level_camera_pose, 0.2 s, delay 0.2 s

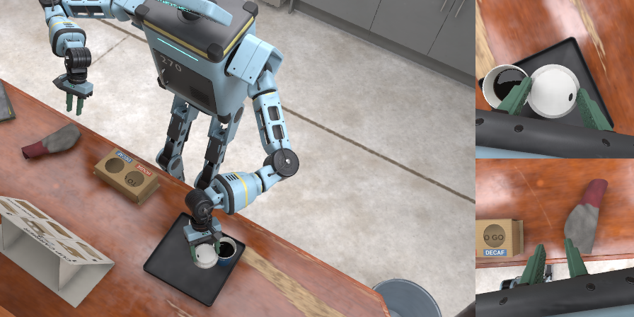R -469 1470 1257, -15 92 -35, -91 0 40, 30. L 34 1542 740, 14 93 -35, -92 -1 -40, 70. Base. Camera 1676, 7 80 59, 100 -9 0
R383867564485592465409500540030 L508886435514593465408499460070 B500500500

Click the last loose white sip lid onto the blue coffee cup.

L507884443503593462401498486055
